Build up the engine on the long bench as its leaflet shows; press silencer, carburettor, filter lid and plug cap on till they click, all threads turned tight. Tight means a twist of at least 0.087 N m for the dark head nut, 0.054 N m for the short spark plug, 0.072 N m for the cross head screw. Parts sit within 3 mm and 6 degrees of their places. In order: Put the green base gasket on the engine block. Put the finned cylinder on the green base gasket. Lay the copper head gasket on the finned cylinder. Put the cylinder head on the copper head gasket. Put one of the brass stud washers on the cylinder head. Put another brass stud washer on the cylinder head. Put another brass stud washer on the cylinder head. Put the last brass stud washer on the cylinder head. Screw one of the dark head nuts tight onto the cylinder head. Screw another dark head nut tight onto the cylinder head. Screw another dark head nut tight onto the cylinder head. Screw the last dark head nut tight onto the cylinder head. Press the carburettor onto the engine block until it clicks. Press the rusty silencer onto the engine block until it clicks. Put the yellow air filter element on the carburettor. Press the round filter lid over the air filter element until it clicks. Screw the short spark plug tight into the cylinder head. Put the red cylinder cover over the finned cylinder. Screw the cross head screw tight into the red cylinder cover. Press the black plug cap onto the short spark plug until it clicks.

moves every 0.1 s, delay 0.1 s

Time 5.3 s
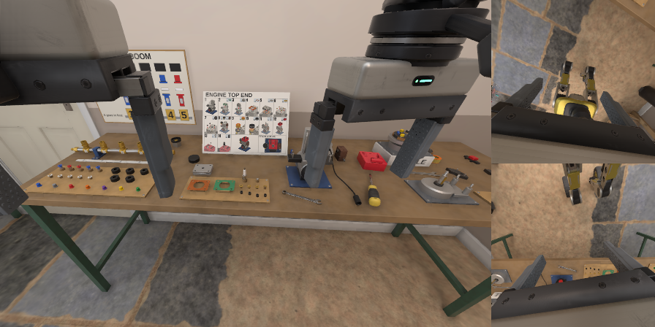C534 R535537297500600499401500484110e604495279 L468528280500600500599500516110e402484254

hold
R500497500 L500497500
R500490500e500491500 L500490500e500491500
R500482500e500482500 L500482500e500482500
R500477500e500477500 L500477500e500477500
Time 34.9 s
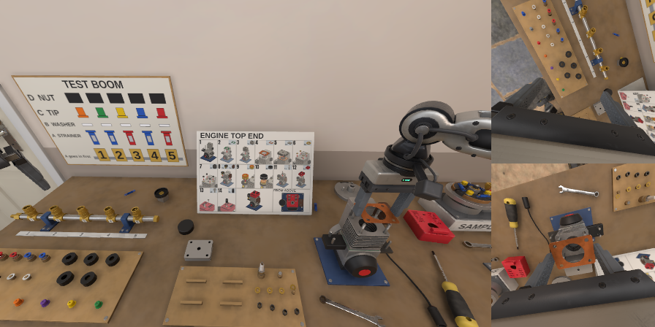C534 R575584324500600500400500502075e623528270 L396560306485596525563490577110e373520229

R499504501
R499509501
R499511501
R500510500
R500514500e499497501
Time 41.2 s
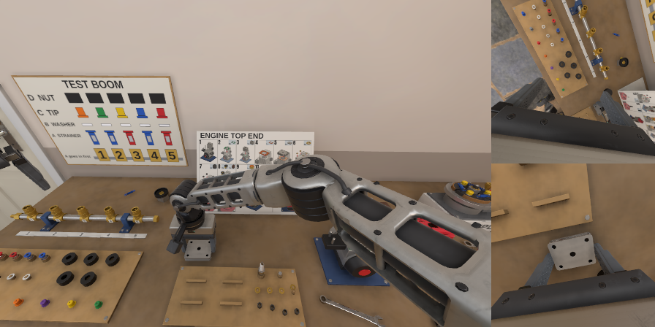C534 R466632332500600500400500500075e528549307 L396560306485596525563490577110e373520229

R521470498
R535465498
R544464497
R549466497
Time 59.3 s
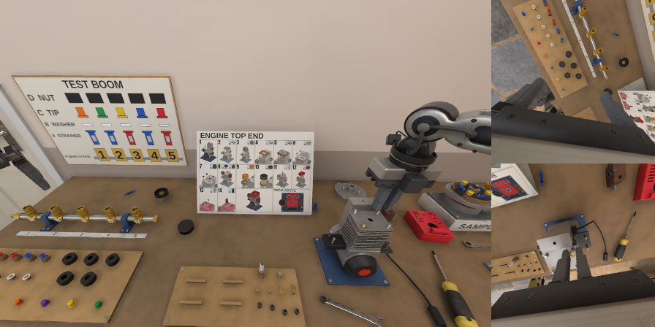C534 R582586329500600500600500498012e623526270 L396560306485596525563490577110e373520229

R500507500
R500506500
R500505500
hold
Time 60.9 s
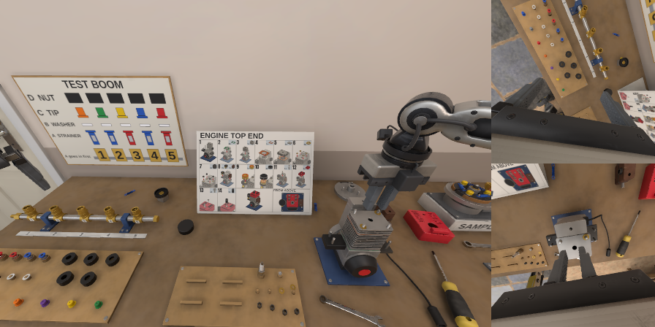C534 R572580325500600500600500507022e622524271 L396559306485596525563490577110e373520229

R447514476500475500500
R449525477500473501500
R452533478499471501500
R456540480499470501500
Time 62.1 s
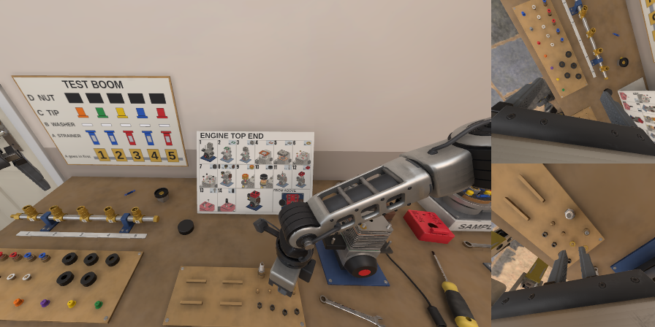C534 R524623303500600499552501586022e588533306 L396560306485596525563490577110e373520229

R499504500501500500500
hold
hold
R500503501
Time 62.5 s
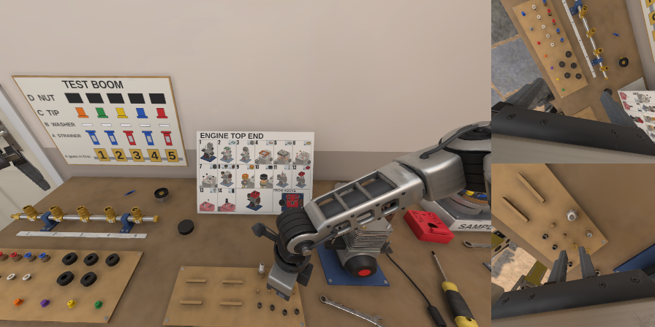C534 R523625302500600500552500586022e586535307 L396560306485596525563490577110e373520229

R500507501
R500511502
R500513502
R500511502
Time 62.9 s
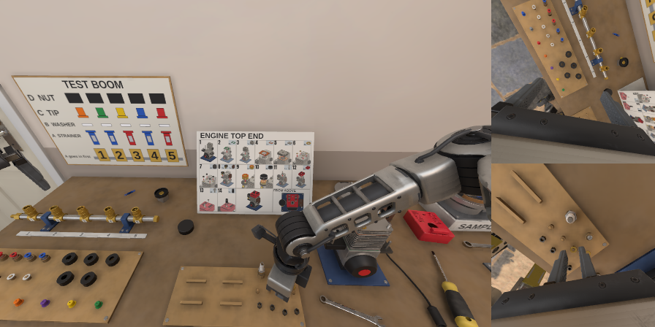C534 R523628303500600500552500586022e586536307 L396560306485596525563490577110e373520229

R500506500
R500503500
hold
R501500500
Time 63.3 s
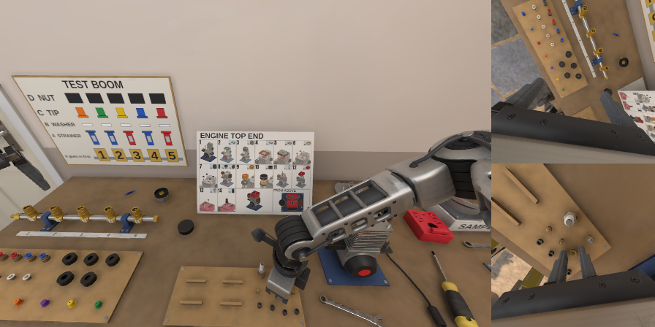C534 R523631303500600500552500586022e585538308 L396560306485596525563490577110e373520229

R501499500500500500485
R500500500
hold
hold
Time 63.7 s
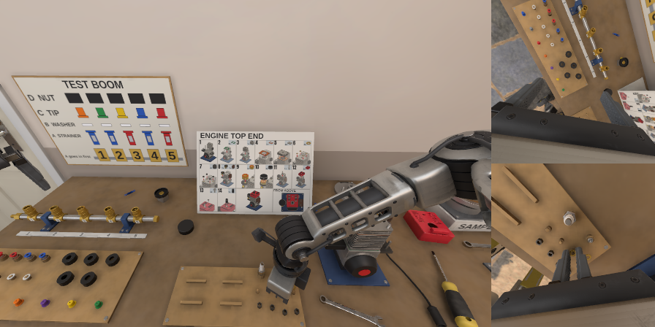C534 R523631303500600500552500586012e585538308 L396560306485596525563490577110e373520229

R500500500500500500495
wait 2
R500495500
R501488500e502489500
R503475501500502500500
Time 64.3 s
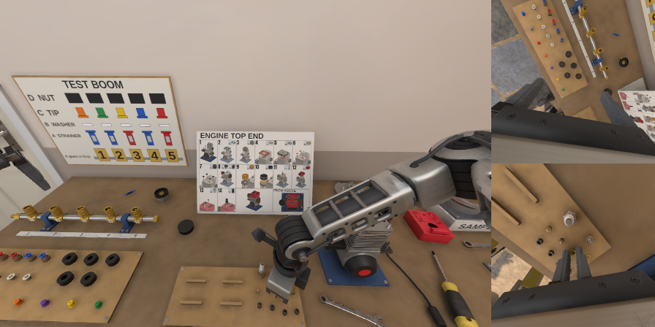C534 R523630303500600500552500586012e585538307 L396560306485596525563490577110e373520229

R506464501500505500500
R514456504500511500500
R523453506499517500500
R531454508499522500500
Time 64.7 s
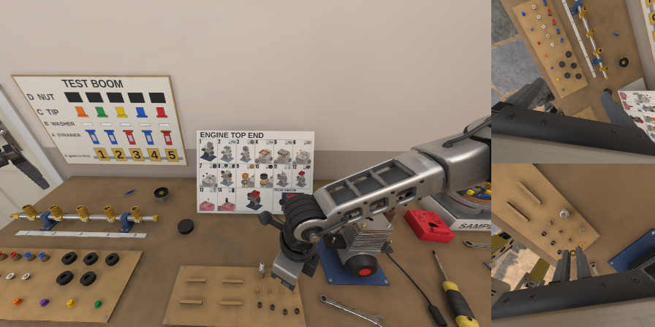C534 R527615304500600501559500581012e592529304 L396559306485596525563490577110e373519229

R537458509499525500500e539482466
R542462511500527500500
R545466512500529499500
R547471512499529499500
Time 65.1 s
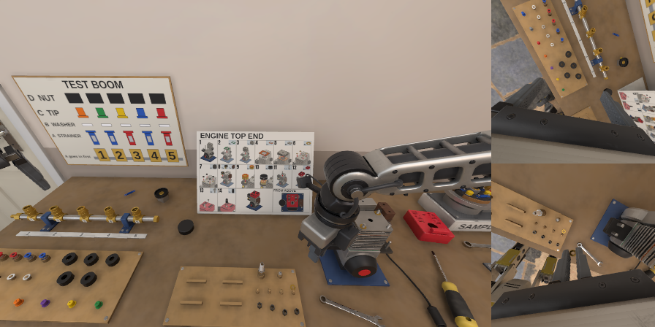C534 R542597308499600500584501555012e609522289 L396560306485596525563490577110e373520229

R549474513499528499500
R552478514500525499500
R553483514500522499500
R550490514500518499500
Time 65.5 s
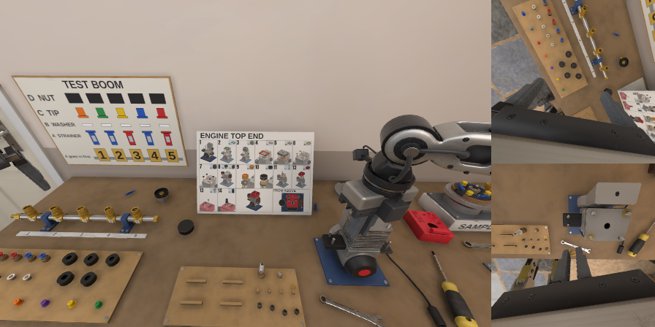C534 R563585314499600500598501517012e622526272 L396560306485596525563490577110e373520229

R544496512500513499500
R531503508
R517508504
R507507502
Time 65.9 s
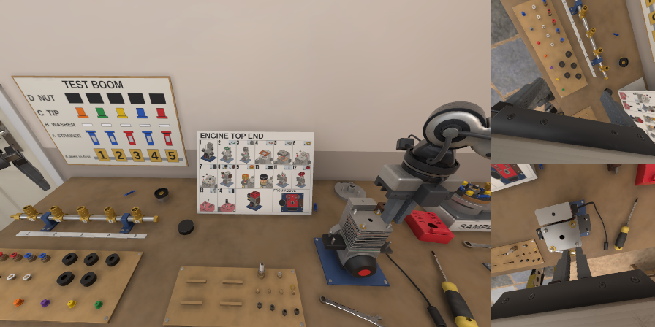C534 R581583318499600500600501498012e626531262 L396560306485596525563490577110e373520229

hold
hold
hold
R499504500
R499508501
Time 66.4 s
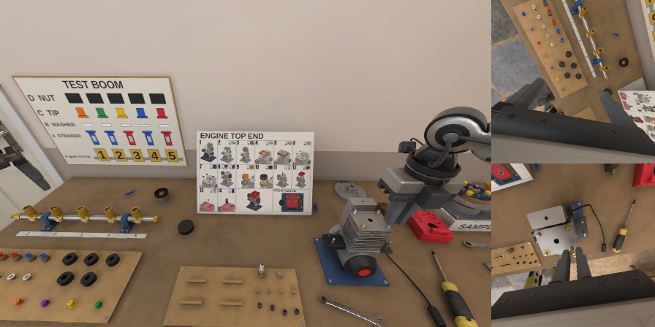C534 R582585319500600500600500498012e626532261 L396560306485596525563490577110e373520229

R499509501
R500508500
R500507500
R500506500
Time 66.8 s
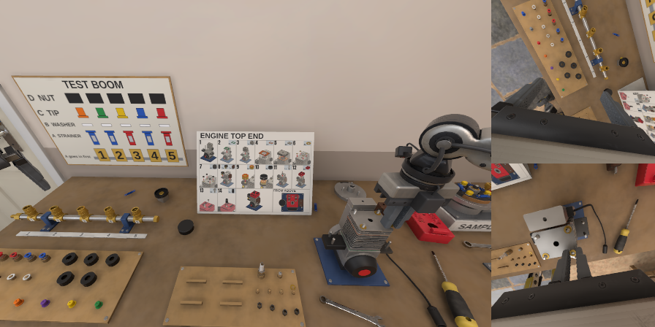C534 R582588319500600500600500498012e626532262 L396560306485596525563490577110e373520229

hold
R500501500
hold
hold
R500500500499500500510
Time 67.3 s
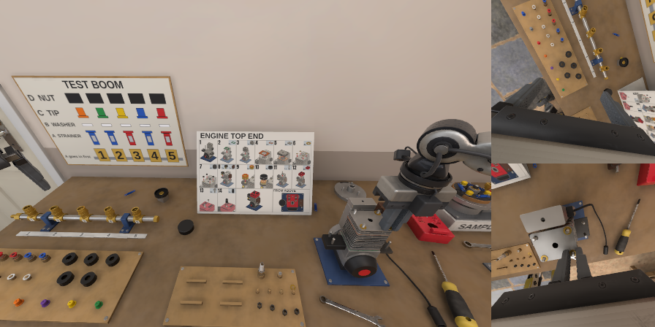C534 R582590319500600500600500498012e626532262 L396560306485596525563490577110e373520229

hold
hold
hold
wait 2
R500495500
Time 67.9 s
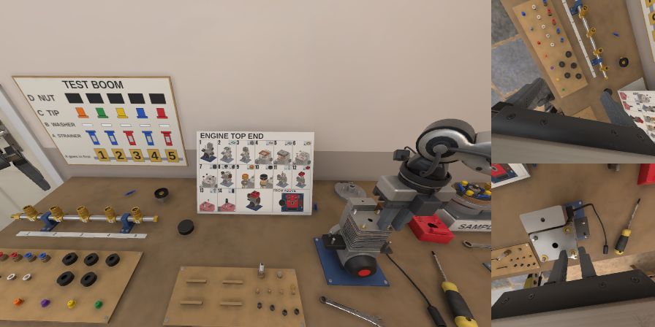C534 R582590319500600499600500498022e626532262 L396560306485596525563490577110e373520229

R499489499
R496487494
R491491485
R480502472
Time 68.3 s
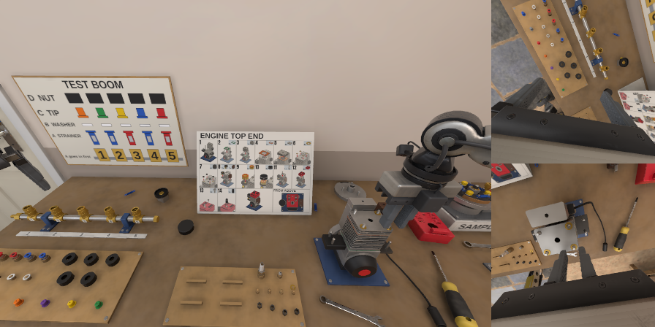C534 R581586317500600499600500498022e626532261 L396560306485596525563490577110e373520229

R469515461500501500500
R461526461
R456533468e492492522
R452538480
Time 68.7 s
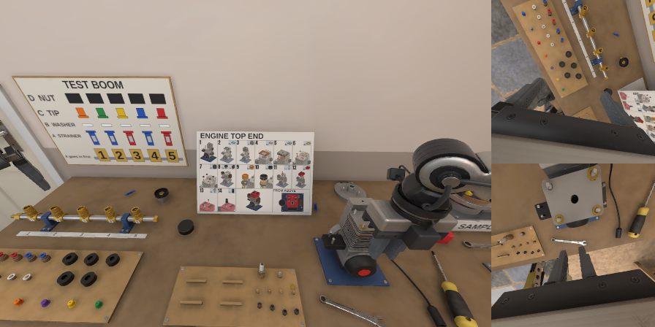C534 R567593302500600500600500497022e627533261 L396560306485596525563490577110e373520229

R450540492
R449541502500500501500e459500566
R451541511e453509561
R455541517
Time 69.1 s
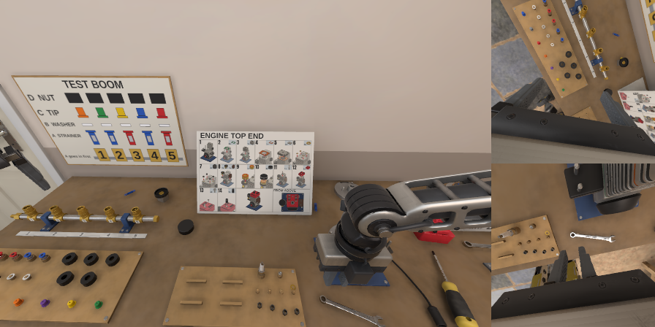C534 R546610299501600499600499497022e614529284 L396560306485596525563490577110e373520229

R461538519
R473530515
R486521509
R495511505
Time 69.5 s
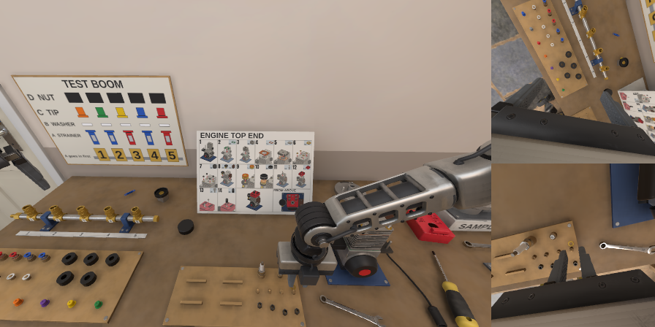C534 R532625305501600499600499497022e596536302 L396559306485596525563490577110e373520229

hold
hold
hold
R500504501
R501508501
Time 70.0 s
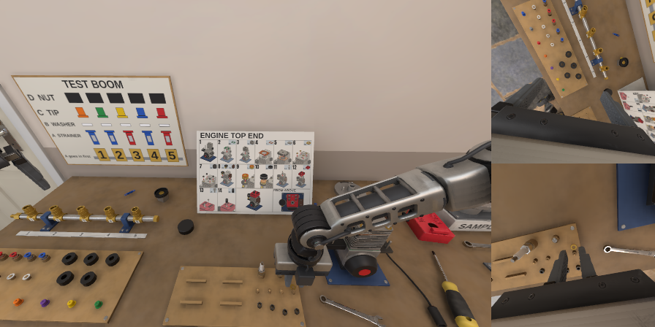C534 R531627306500600500600500497022e594538303 L396559306485596525563490577110e373520229

R501513501
R501515500
R501512499
R500506500
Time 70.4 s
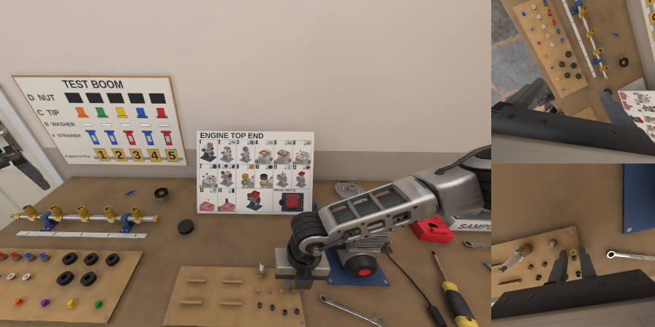C534 R531632306500600500600500497022e594541303 L396559306485596525563490577110e373520229

R500503500
hold
hold
R500502500500500501485
hold
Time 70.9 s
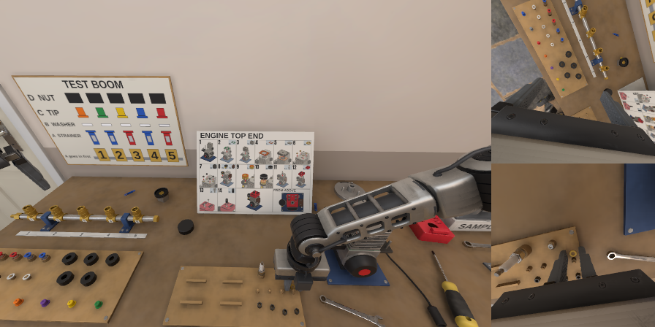C534 R531633306500600500600500497022e593541303 L396559306485596525563490577110e373520229

hold
hold
hold
hold
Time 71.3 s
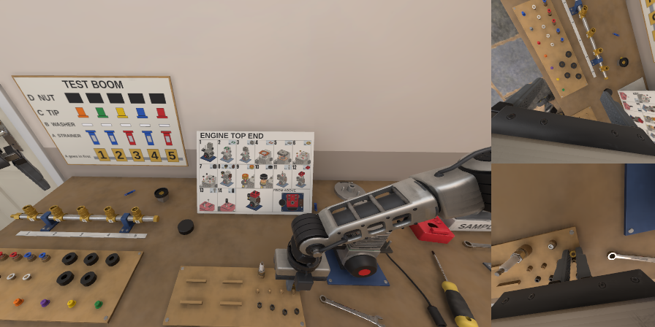C534 R531633306499600500600501497012e594541303 L396559306485596525563490577110e373520229

hold
hold
R500498500
R501491500e500492500
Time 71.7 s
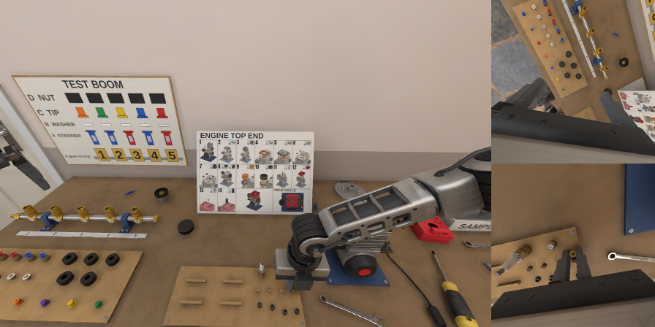C534 R531633306499600500600501497012e594541303 L396559306485596525563490577110e373520229

R505478503
R511467507
R519459512
R525456516500500499500
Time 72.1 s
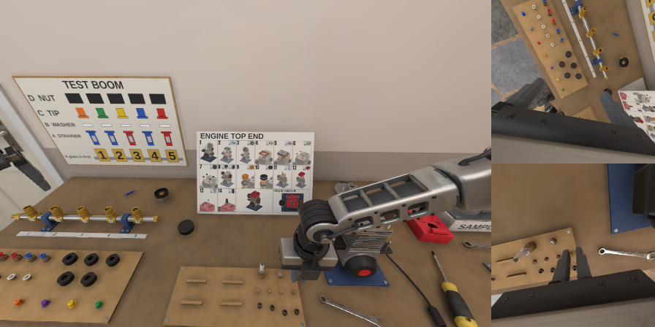C534 R535622308499600500600501497012e598536301 L396560306485596525563490577110e373520229

R528456518
R530457519
R532458521
R533459522e518488476
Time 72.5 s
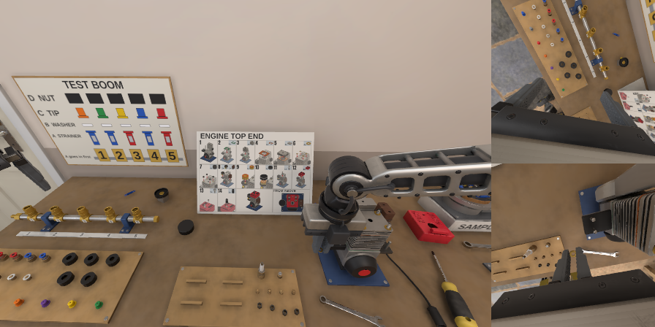C534 R547603316499600500600501497012e610528290 L396560306485596525563490577110e373520229

R534461522e514490479
R534464522
R532472521
R527481518
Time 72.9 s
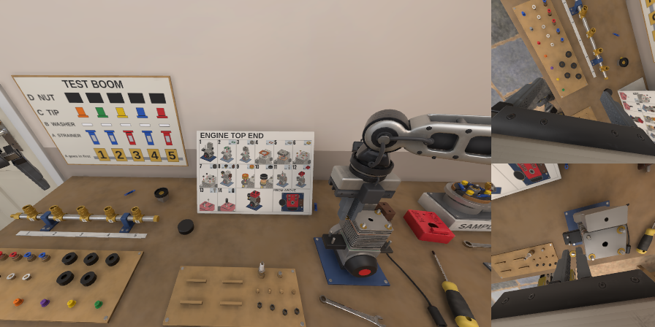C534 R562586326499600500600501497012e617524280 L396559306485596525563490577110e373520229

R518493512
R509501506
R504504502
hold
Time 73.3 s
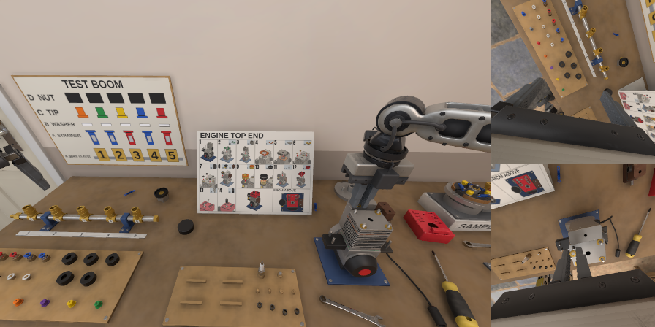C534 R568583330500600500600500497012e618524278 L396559306485596525563490577110e373520229

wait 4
R499500500
hold
hold
hold
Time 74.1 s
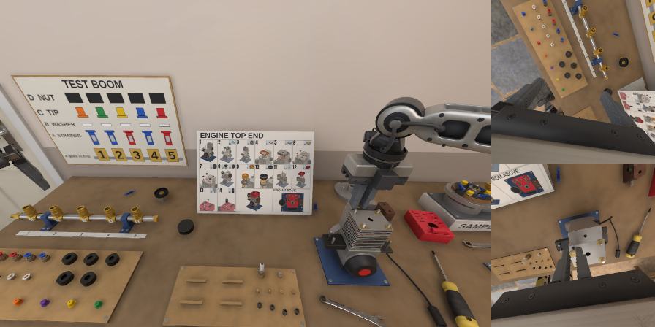C534 R568584330500600500600500497012e618524278 L396559306485596525563490577110e373520229

R500503500505500500500
R500507500509500500500
R500509500507500500500
R500509500
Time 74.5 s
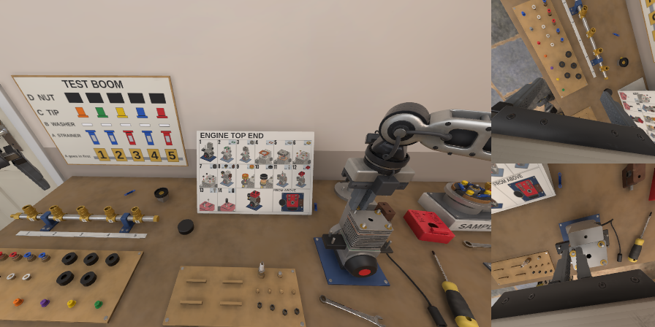C534 R568586330500600508600501497012e620525276 L396559306485596525563490577110e373520229

R500508500
R500507500
hold
R500501500
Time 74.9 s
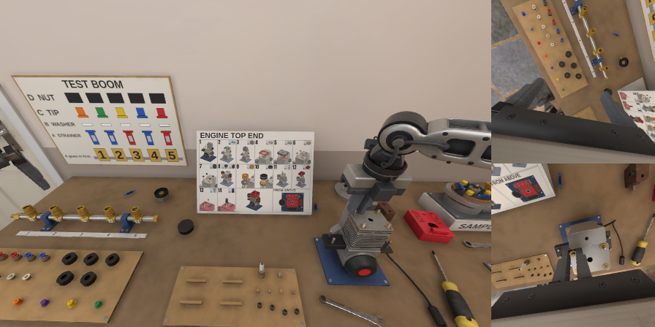C534 R568589330500600509600500497012e620527275 L396559306485596525563490577110e373520229

hold
hold
R500500500500500500510
hold
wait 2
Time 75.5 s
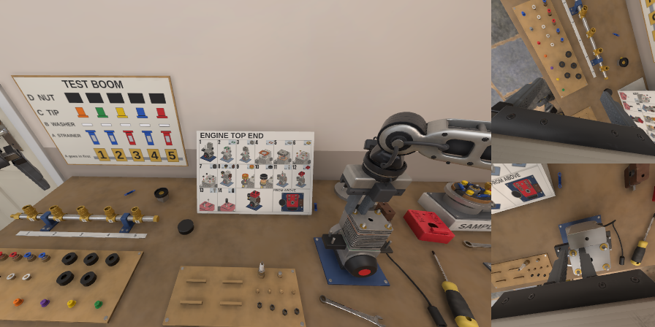C534 R568589330500600509600500497022e620527275 L396559306485596525563490577110e373520229

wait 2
R500495500
R499490499
R495488495
R488489491500497500500
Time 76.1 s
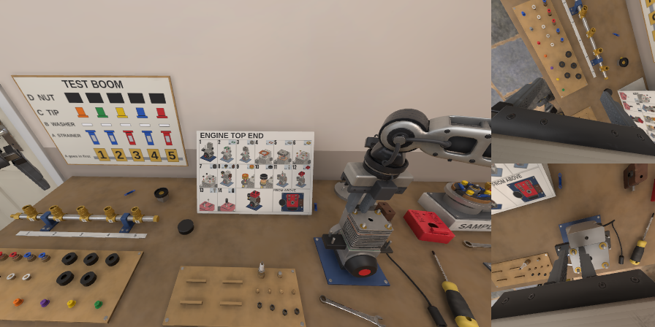C534 R568587330500600509600500497022e620526275 L396559306485596525563490577110e373520229

R477497486499480498500e495493508
R468507482499462496500e490492515
R468512482499452496500e489494516
R471513483499449496500e489497516
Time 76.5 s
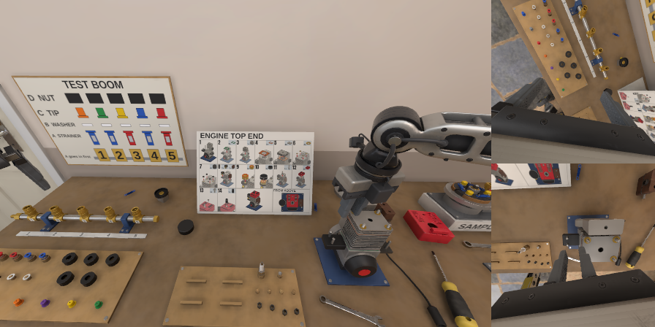C534 R559586324500600508596498526022e618524278 L396560306485596525563490577110e373520229

R475513485499448496500e488498516
R477513487499448497500e488499515
R478513488498448497500e489501515
R479513488498448497500e486500516
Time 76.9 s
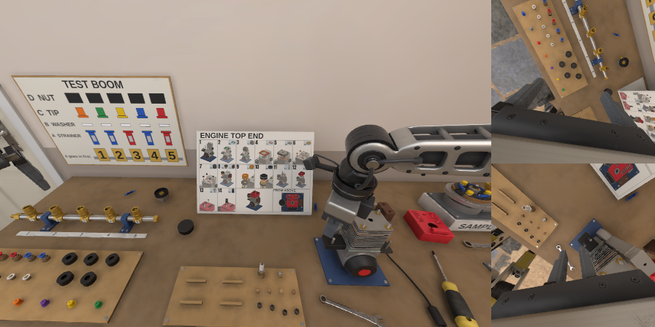C534 R548591318500600507550494586022e613523285 L396560306485596525563490577110e373520229

R480513489499448497500e485500516
R481512489499448498500e487501514
R481512489499448498500e484502515
R481513489499448498500e483501515
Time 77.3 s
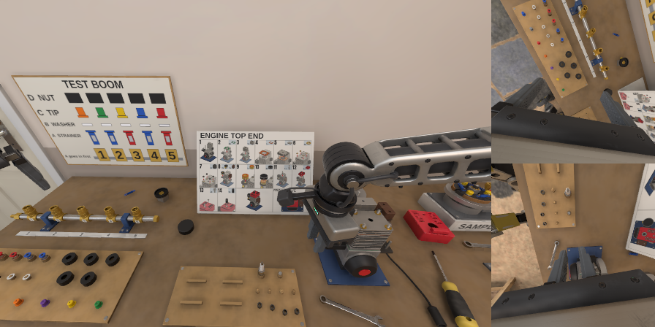C534 R539597313500600505474496597022e606523292 L396559306485596525563490577110e373520229

R481513489499448498500e482502515
R481514489499448498500e482503515
R481514489499448498500e479503516
R481515490499448499500e478504515
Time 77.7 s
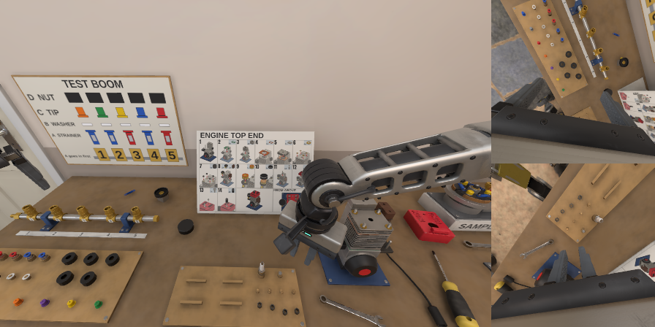C534 R531603308500600503413499550022e598524299 L396559306485596525563490577110e373520229

R480516489499448499500e479505514
R479517488499448499500e476507514
R478518488499448499500e473508514
R477520487499449500500e469507514
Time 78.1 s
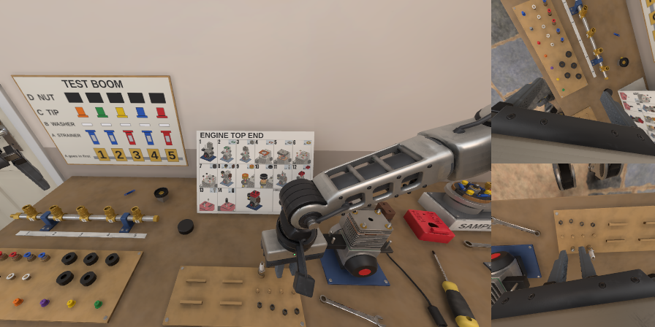C534 R522609303500600501403501474022e588526306 L396559306485596525563490577110e373520229

R476525487499453500500
R476527487499460500500
R482524490500476500500
R490517494
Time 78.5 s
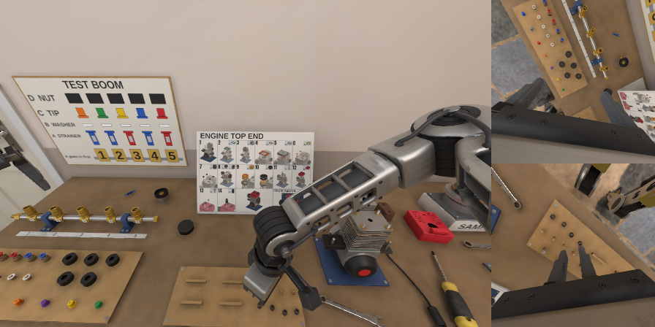C534 R512621297500600500443500418022e574531311 L396560306485596525563490577110e373520229

R496509497
R499502500500500500500
R500500500
hold
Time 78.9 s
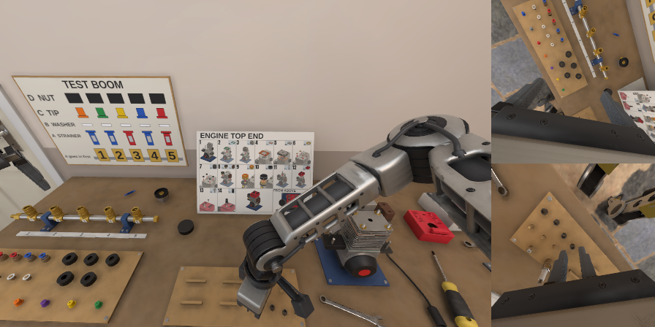C534 R509625296500600500449500414022e569535312 L396560306485596525563490577110e373520229

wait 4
R501500500
hold
hold
hold
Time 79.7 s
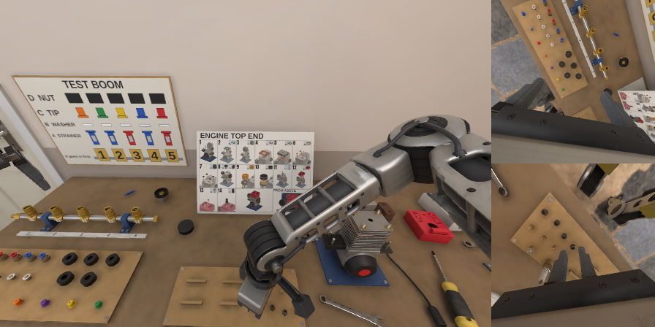C534 R509625296500600500449500414022e570535312 L396560306485596525563490577110e373520229

R500503500
R500508501
R500514501
R499516501500501501500
R499512501
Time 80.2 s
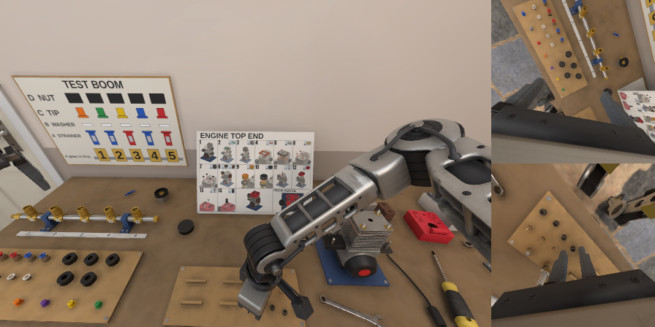C534 R509629296500600500449500414022e569537313 L396560306485596525563490577110e373520229

R500507500500500500500
R500503500
hold
hold
